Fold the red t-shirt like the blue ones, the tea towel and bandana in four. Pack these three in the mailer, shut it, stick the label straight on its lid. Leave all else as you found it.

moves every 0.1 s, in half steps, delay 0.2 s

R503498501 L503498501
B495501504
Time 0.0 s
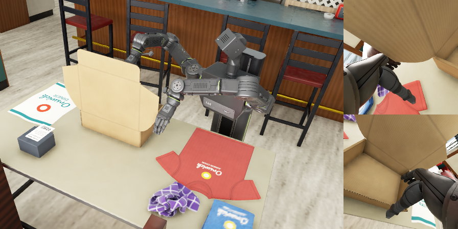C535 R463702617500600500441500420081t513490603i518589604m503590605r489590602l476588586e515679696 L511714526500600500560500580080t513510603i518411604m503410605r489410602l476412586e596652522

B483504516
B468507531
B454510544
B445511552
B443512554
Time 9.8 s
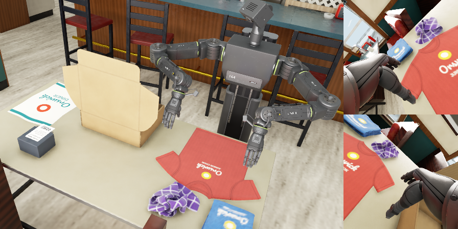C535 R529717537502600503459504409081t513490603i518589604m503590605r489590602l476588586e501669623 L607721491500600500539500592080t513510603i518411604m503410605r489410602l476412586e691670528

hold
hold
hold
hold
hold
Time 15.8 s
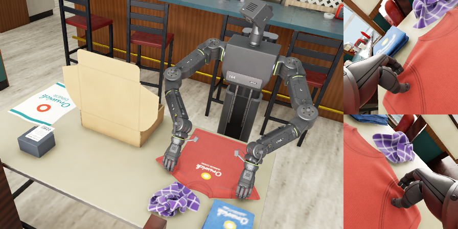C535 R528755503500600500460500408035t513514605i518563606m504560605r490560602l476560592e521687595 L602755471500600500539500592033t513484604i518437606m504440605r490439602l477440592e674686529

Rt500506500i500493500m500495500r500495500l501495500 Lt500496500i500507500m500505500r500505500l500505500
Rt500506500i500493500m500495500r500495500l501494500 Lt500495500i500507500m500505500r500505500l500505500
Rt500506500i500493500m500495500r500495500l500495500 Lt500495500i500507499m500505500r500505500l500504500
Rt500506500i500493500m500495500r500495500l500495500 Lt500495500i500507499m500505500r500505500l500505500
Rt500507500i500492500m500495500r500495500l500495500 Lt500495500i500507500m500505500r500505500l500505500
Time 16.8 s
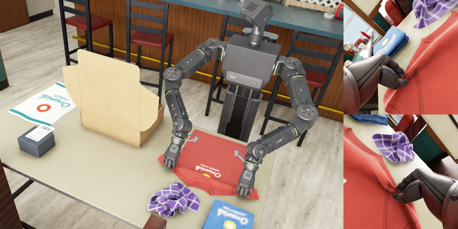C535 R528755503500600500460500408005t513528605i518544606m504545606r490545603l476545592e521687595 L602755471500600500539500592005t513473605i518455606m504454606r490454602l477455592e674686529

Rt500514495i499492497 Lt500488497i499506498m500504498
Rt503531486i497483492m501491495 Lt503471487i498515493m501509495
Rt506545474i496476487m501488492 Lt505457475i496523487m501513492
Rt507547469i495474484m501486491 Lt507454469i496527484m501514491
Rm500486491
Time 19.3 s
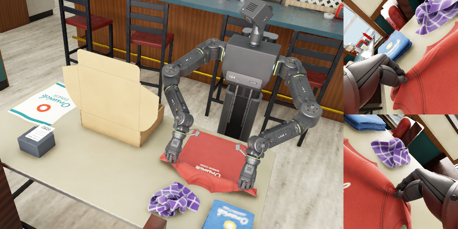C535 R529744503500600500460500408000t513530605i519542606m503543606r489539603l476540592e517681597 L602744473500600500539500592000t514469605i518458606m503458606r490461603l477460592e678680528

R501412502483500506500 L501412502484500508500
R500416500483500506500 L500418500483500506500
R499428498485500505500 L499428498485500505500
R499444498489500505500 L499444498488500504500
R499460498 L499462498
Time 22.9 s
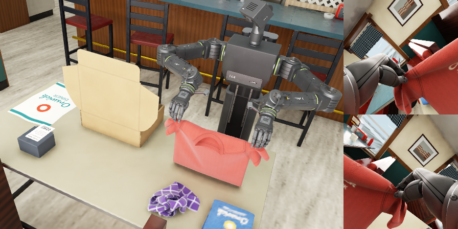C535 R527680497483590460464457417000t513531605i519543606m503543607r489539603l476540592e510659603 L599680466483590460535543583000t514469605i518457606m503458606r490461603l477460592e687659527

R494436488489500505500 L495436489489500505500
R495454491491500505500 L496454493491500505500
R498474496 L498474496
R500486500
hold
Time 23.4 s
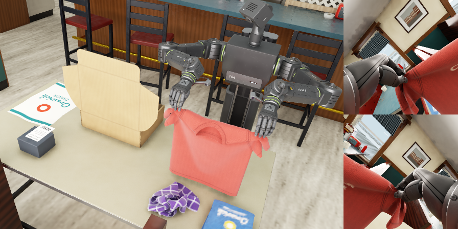C535 R525665493479586453466448421000t513531605i519543606m503544607r489539603l476540592e511654601 L597665463480586452533552579000t514469605i518457606m503458606r490462603l477460592e685654527

hold
hold
hold
hold
hold
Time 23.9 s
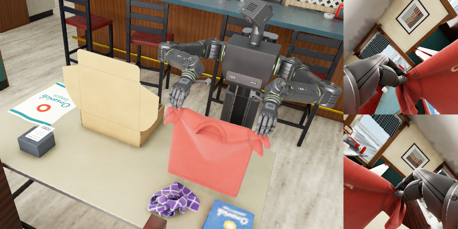C535 R525663493479585451466447422000t513531605i519543606m503544607r489539603l476540592e512654601 L597663462479585451533553578000t514469605i518457606m503458606r490462603l477460592e685654527

hold
hold
hold
hold
hold
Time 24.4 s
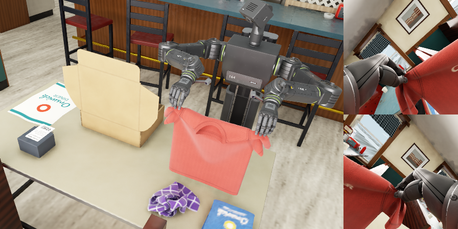C535 R525663493479585451466447422000t513531605i519543606m503544607r489539603l476540592e511654601 L597663462479585451533553578000t514469605i518457606m503458606r490462603l477460592e685654527

hold
hold
hold
hold
hold
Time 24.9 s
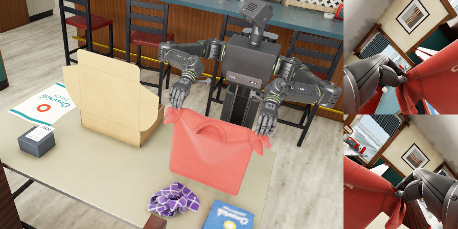C535 R525663493479585451466447422000t513531605i519543606m503544607r489539603l476540592e511654601 L597663462479585451533553578000t514469605i518457606m503458606r490462603l477460592e685654527

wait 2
R502506504 L502506504
R503516505502500499500 L503516505502500499500
R504536507 L505536509
R505556513504498498500 L506554512504502498500e509518500
R510572524504498498500e488528515 L510572524504502498500
R515580535504496498500 L515582535504504498500
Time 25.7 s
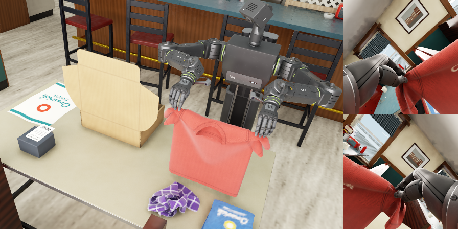C535 R525665493479585452466447422000t513531605i519543606m503544607r489539603l476540592e511655601 L597665462479585452533553578000t514469605i518457606m503458606r490462603l477460592e685655527

R520582548504496498500 L520582548504504498500
R525580557504496498500 L525580557505504497500
R526576565505496497500 L528574564505504497500
R528572569505496497500 L528570569
R529570570505496497500 L531570570504504498500
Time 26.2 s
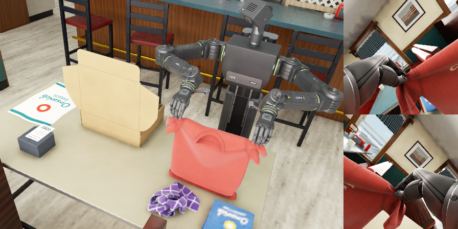C535 R528681500481586453467450420000t513531605i519543606m503544607r489539603l476540592e508662606 L600681469479586454535550579000t514469605i518457606m503458606r490462603l477460592e691661528

R531568570504496500500e484526539 L531570570504504498500e539526514
R531570570506494499500e487524536 L531570570505506497500
R530572568506494499500e486524539 L530572568505506497500
R527574567505494497500e488524538 L530574568507508496500
R527574567507492496500e491528536 L529574566507508496500
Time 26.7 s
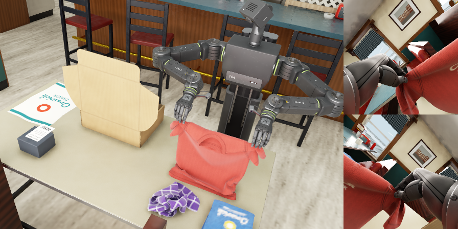C535 R534695513483588455469452418000t513531605i519543606m503544607r490539603l476540592e504668615 L606695482479588457538548579000t514469605i518457606m503458606r490462603l477460592e700667531

R527572567507492496500e493528535 L527572567507508496500
R529572566508492498500 L527572567507508496500
R529572566508492498500 L529572566507508496500
R528574569508492498500 L529572566507508496500
R528572569508492498500 L530572568507508496500
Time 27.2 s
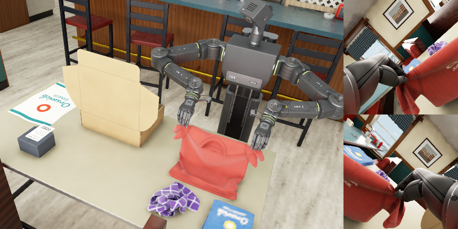C535 R540711528487590459473457414000t513531605i519543606m503543607r490539603l476540592e502675624 L612711497479590462544543579000t514469605i518457606m503459606r490462603l477460592e708674536

R529570570506492499500 L530570568505508497500
R531570570505492497500 L531568570505508497500
R531568570507492496500e498522532 L529568570504508495500e522520520
R529566570510490497500e498516532 L530568572508510494500
R530566572511488499500e500516531 L530566572510510493500
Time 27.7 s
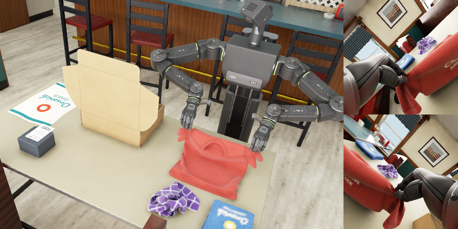C535 R545724540490592462477460411000t514531605i519543606m503543607r490539603l476540592e501680630 L617724509479592466548540578000t514469605i518457606m503459605r490462603l477460592e713679539

R531564574513488498500e500516531 L533564573510512493500
R534564575513488498500e498516532 L533562573510512493500
R534562575513488498500 L534560575510514493500
R532560576513488498500 L532560576512512492500
R529554570513488498500 L531554570510512493500
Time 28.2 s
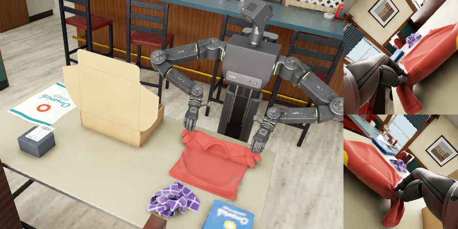C535 R552739556494595468484468407000t514531605i519543606m503543607r490539603l476540592e501684638 L624739525481595474556533576000t514469605i518457606m503459605r490462603l477460592e718683545

R525548563512488496500 L526548565510510493500
R521536550 L521536550507508496500
R515526535506494499500 L515526535505506497500
R510512520 L510514520r501506497
R505506511 L505506509504498500500
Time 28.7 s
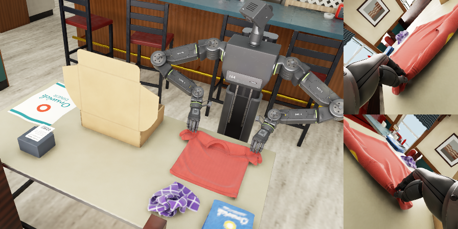C535 R557749567497597475490474404000t514531605i519543606m503543606r490539603l476540592e502686642 L629749537484597480564526572000t514469605i518457606m503459605r490461603l477460592e721685548

hold
hold
L501498502
hold
hold
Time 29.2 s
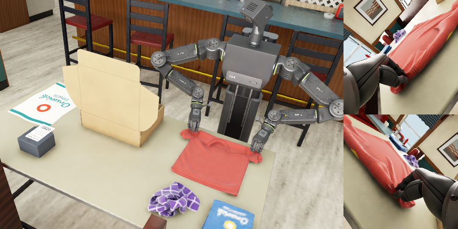C535 R558751570497597476491476403000t514531605i519543606m503543606r490539603l476540592e502687643 L630750539484597482563524573000t514469605i518457606m503459605r490467600l477460592e721686549

Rt505542473i496475486m502487492r500501500l500501500 L501498502499502498500t505459473i496525485m501511493r500498500l500499500
Rt502525487i498491495m501499496r499510501l498510502 Lt502476488i498510495m500499498r498487503l497492502
Rt499496499i499512500m501515500r499525502l498520502 Lt499504498i500486501m500486500r497474504l498479502
Rt499480500i499523500m500524500r499529501l500526500 Lt498521500i500477500m500475501r498469503l500473500
Rt499475500i500522499m501522499r500521499l501519499 Lt499525500i501476499m500478500r500477500
Ri500518499m500515499r501509498 Lm500484499r502488499
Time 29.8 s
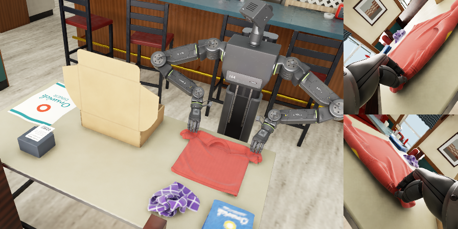C535 R558750570497597476491476403013t513529604i518553606m503555606r488559605l474557594e502687643 L630750539485597482564524573011t513471604i517447606m503447605r488445604l474442594e721686549

Rt500492499i500506499m501505499r501503498l502506499 Lt500508500i500494499m500494499r502494499l502495499
Rt500499500m500501500r501501499 Lt500501500
hold
Rl500501499
hold
hold
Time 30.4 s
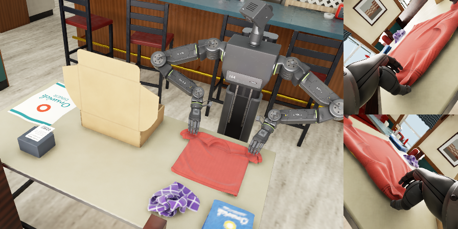C535 R558750570497597476491476403046t513510604i517569605m503569605r490569602l477570592e502687643 L630750539485597482564524573046t513490604i518431605m503432605r490431602l477430592e721686549

R501498502
R501494502502500499500 L501494502
R500486500504500498500 L500486500502500499500
R499472498506500499500 L499472498505500497500
R498458496511500499500 L496458497508500494500
R497444495513500500500 L497444495509500491500
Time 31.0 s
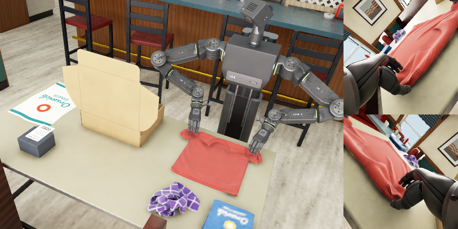C535 R558749570498597477491477403046t513510604i517568605m503569605r490569602l477570591e502687643 L630749539485597483564523573045t513490604i518431605m503432605r490431602l477430592e722685549

R496436493513498500500e489458488 L496440493511502490500
R498446492511498499500 L497454495
R499464494
L500490500
hold
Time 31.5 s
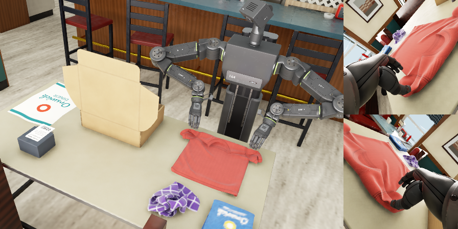C535 R557739569499599485492485401046t513510604i517568605m503568605r490569602l477570591e500680641 L630739538490599489566515574045t513490604i518432605m503432605r490431602l477430592e722679547

hold
hold
R501496502 L501496502e495492496
R501484502e500484500 L501484502e497480495
R501466502e500466500 L501468502e498464496
R501448502e500450500 L501448502e499450498
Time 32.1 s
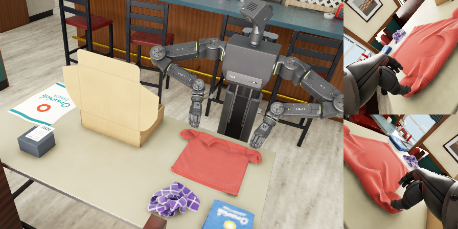C535 R557737568499599486492486401046t513510604i517568605m503568605r490569602l477570591e500679641 L630739538490599489566515574045t513490604i518432605m503432605r490431602l477430592e722678547

R501432502e498440501 L501434502e500440500
R501432502e498438501 L501430502e500438500
R501434502e498438501 L501432502e500438500
R501438502e500440500 L501438502e499440498
R501440502e500440500 L501440502e499442498
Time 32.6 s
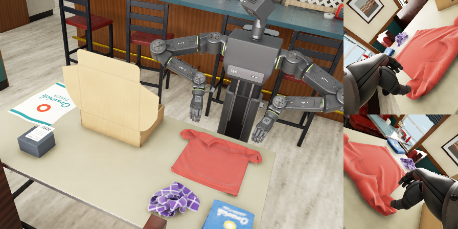C535 R557727568499599486492486401046t513510604i517568605m503568605r490569602l477570591e500670641 L630728538490599489566515574045t513490604i518432605m503432605r490431602l477430592e722670546

R501442502e500442500 L501444502e499444498
R501446502e500444500 L501446502e497446499
R501456502e502450499 L501456502e497450499
Re501466497
hold
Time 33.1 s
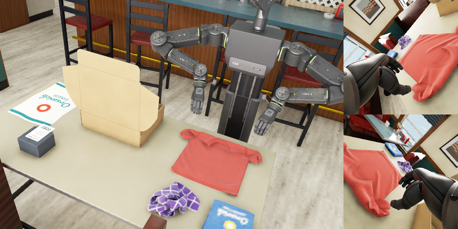C535 R557715568499599486492486401046t513510604i517568605m503568605r490569602l477570591e500656641 L630716538490599489566515574045t513490604i518432605m503432605r490431602l477430592e722656546

R501496502 L501496502
hold
hold
R502498499502500499500t500501500r500497500l500497500 L497498499502500499500t500498500i500501500r500503500l500502500
R504502494504500498500t501512499i500494500m500497500 L493500499504498498500t500489499i500506500m500503500
R505506484507502496500t500502500i500498500m500498500r500498500 L486504494507496496500t500498500i500502500m500502500r500502500l500501500
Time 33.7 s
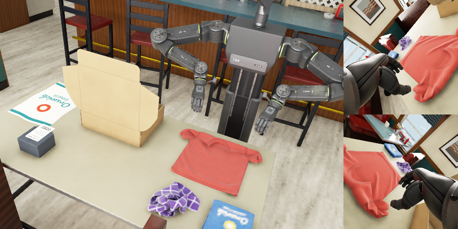C535 R557713568499599486492486401046t513510604i517568605m503568605r490569602l477570591e500654641 L630714538490599489566515574045t513490604i518432605m503432605r490431602l477430592e722654546

R507510474511506495500t500511499i500494500m500497500 L477510489512494496500t500489499i500506500m500503500l500501500
R510516463516510492500t499496500i500501500m500499500 L467516483517490494500t500503500i500499500m500501500
R514522457521512489500 L457520482523488493500t500503500
R518530451528514488500i500502500 L452526480529486490500
R520534447531516486500 L447532480532484488500
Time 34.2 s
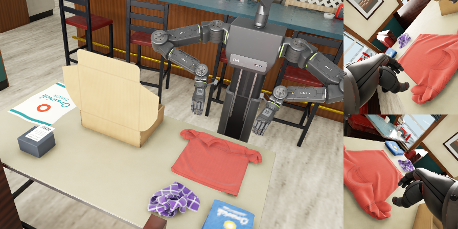C535 R559715564502600493488493401035t513517604i517564605m504566605r490566602l477568591e500655636 L626716536493600496563508577034t513482604i518436605m503435605r490434602l477432592e717655543

R522538446533518485500 L448538482534482487500
R523542452532520484500 L449540483534480487500
R521546458532520484500 L455544487536480486500e425514471
R520548465534520483500 L460546491536480486500e429512475
R519552470534518483500 L465548493536482486500
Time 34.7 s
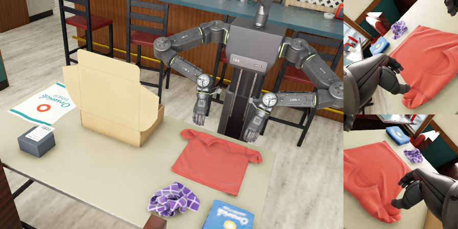C535 R563723554512598514477516404040t512513604i517566605m504566605r490566602l477568591e505658620 L616724532501598518554484583039t513487604i518434605m503435605r490433602l477432592e703658535

R517554476534518483500 L470550495536482486500
R514556479534518483500 L476554497536482486500
R512556485532518484500e533522459 L480556501534482487500
R514560493523514488500 L487560505525486492500
R513562500 L492562511513490495500
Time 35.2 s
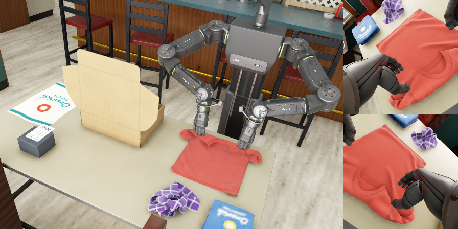C535 R566734549527590534469542415040t512513604i517566605m504566605r490566602l477568591e511663609 L609734531506590543540458582039t513487604i518434605m503435605r490433602l477432592e690661532

R514566511 L497564517
R514564520 L503564523
R517554529500500500500 L509554531
R518542536 L513544538
R517524538 L515526539e505512506
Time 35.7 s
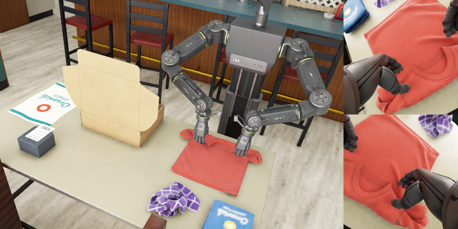C535 R569747550532586540467550420040t512513604i517566605m504566605r490566602l477568591e516669605 L608746534506586551534450580039t513487604i518434605m503435605r490433602l477432592e684668533

R516512537 L515512537
R511504530 L513502529500500500500
R509500522 L509500522
hold
hold
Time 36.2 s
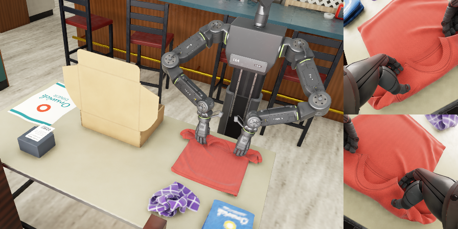C535 R572751556532586540467550420040t512513604i517566605m504566605r490566602l477568591e516672608 L610751541506586551534450580039t513487604i518434605m503435605r490433602l477432592e686671534

hold
R501500502
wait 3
R504498507 L504498507
R506498512 L506498512
R508498521e496496502 L510498520
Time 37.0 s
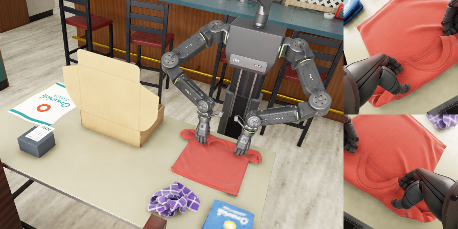C535 R573751557532586540467550420040t512513604i517566605m504566605r490566602l477568591e516673608 L611751542506586551534450580039t513487604i518434605m503435605r490433602l477432592e686671535

R511498526 L511498526
R513498529 L514498531
R514500531 L513500534
R513500534 L515500533
R513500534 L514500531
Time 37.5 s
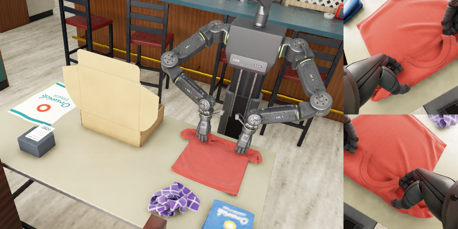C535 R575751562532586540467550420040t512513604i517566605m504566605r490566602l477568591e515672610 L613751546506586551534450580039t513487604i518434605m503435605r490433602l477432592e688672536

R513498529 L512498528
R509500522 L509500522
R507500514 L505500515
hold
hold
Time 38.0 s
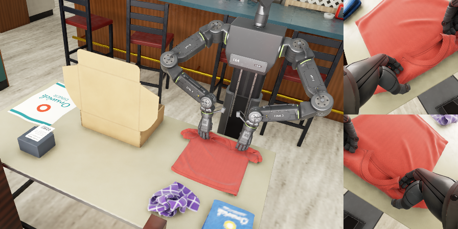C535 R577751567532586540467550420040t512513604i517566605m504566605r490566602l477568591e515673612 L615751551506586551534450580039t513487604i518434605m503435605r490433602l477432592e690673537

R501498502
hold
L501498502
R502498504 L502498504
R505500509 L505498509
R506500517 L507500514
R511500526 L511500521
R512498532 L514500527
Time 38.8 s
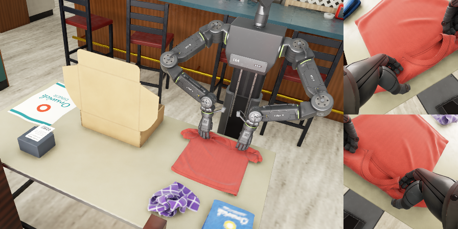C535 R577751568532586540467550420040t512513604i517566605m503566605r490566602l477568591e515674613 L615751552506586551534450580039t513487604i518434605m503435605r490433602l477432592e691673537

R515498535 L515500529
R515498535 L515500530
R516498537 L515500530e506500504
R515498533 L514500527
R512500528 L510500524
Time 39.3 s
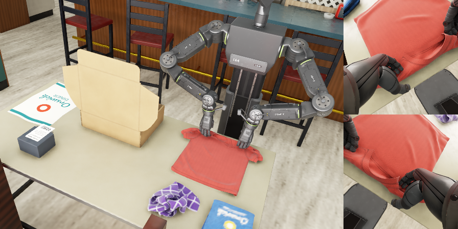C535 R579751573532586540467550420040t512513604i517566605m504566605r490566602l477568591e514675615 L617751556506586551534450580039t513487604i518434605m503435605r490433602l477432592e692674538

R508500521 L506500517
hold
hold
hold
hold
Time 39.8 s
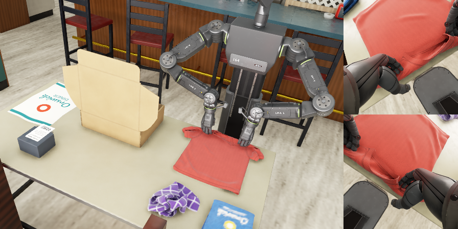C535 R581751578532586540467550420040t512513604i517566605m504566605r490566602l477568591e514676617 L619751560506586551534450580039t513487604i518434605m503435605r490433602l477432592e693674538

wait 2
R502500508 L505500509
R505500513 L507500514
R508500525e499500503 L513498525
R511498530 L516498532
R512498537 L519498537
R513498538 L520498539
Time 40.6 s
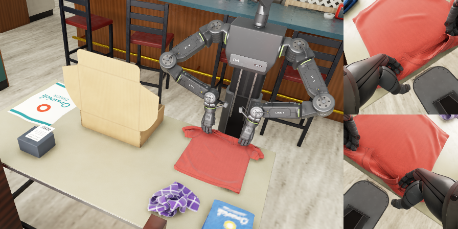C535 R582751579532586540467550420040t512513604i517566605m504566605r490566602l477568591e514676617 L620751562506586551534450580039t513487604i518434605m503435605r490433602l477432592e694675539

R514498540 L520498539
R512496541 L520496539
R512494541 L520494539
R512492541 L519490537
R512492537 L519490533
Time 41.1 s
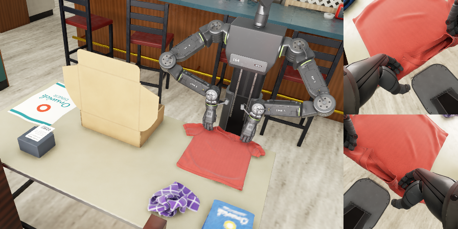C535 R584751587532586540467550420040t512513604i517566605m504566605r490566602l477568591e513677620 L624751569506586551534450580039t513487604i518434605m503435605r490433602l477432592e697676541

R510492529 L515490526
R506494517
L505496509
hold
hold
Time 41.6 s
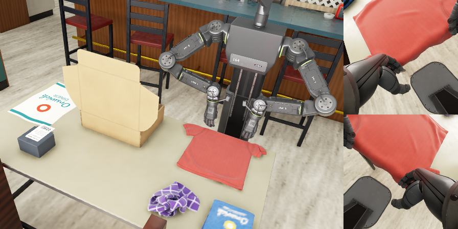C535 R586749593532586540467550420040t512513604i517566605m504566605r490566602l477568591e513678623 L627749575506586551534450580039t513487604i518434605m503435605r490433602l477432592e699677543

hold
hold
hold
hold
hold
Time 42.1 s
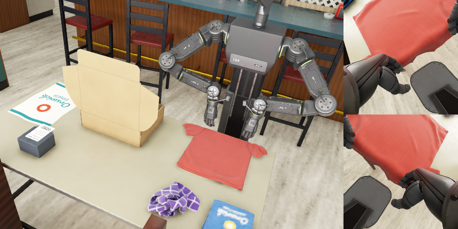C535 R586749593532586540467550420040t512513604i517566605m503566605r490566602l477568591e513678623 L627749576506586551534450580039t513487604i518434605m503435605r490433602l477432592e699677543

hold
hold
hold
hold
hold
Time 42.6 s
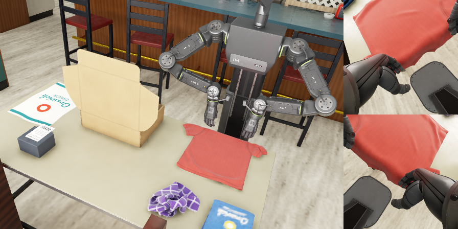C535 R586749593532586540467550420040t512513604i517566605m504566605r490566602l477568591e513678623 L627749576506586551534450580039t513487604i518434605m503435605r490433602l477432592e699677543

hold
hold
hold
hold
hold
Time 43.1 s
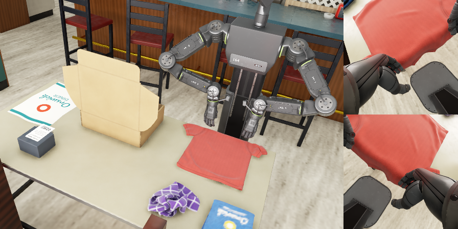C535 R586749593532586540467550420040t512513604i517566605m503566605r490566602l477568591e513678623 L627749576506586551534450580039t513487604i518434605m503435605r490433602l477432592e699677543

R497490499499500503500 L501490497498500501500e496490493
R493476495497500504500 L500478491496502500500
R486452485494500505500e487472488 L496454479491502500500
R477432473490498507500e479452477 L494432467487502500500e497456472
R468416456486496512500e476426456 L489414447483504502500e489428456
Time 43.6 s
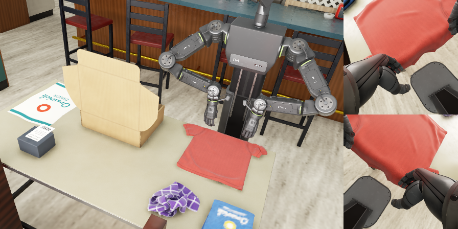C535 R586747593531586540466549420040t512513604i517566605m504566605r490566602l477568591e512676623 L627747575507586550534451580039t513487604i518434605m503435605r490433602l477432592e699675541

R460408439482494514500e475402443 L486406429479506504500e482398446
R453410425479492515500e479382437 L482410412475508504500e483390448
R450414415477490516500e483384448 L479414401473508505500e493402463
R447422408477490516500e487402466 L478422395471510506500e503420479
R447428404479490515500e491424482 L476428391474510506500e510434488
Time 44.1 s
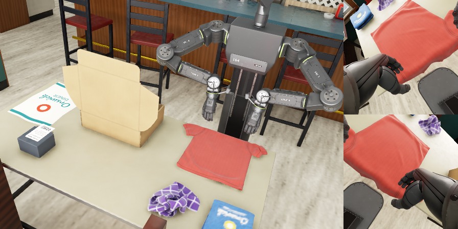C535 R579733583524592532465539415040t512513604i517566605m504566605r490566602l477568591e508663615 L625733564506592540538461584039t513487604i518434605m503435605r490433602l477432592e697662534

R447436399479492515500e493440490 L472436388474510506500e512446492
R446442395478492514500e497452490 L471442385474508506500e504454495
R446450390478492514500e501460488 L469452381476508506500e502462495
R445458387480492513500e504468487 L467458378476508506500e499470494
R446466384480492513500 L466466376476508506500e495476494
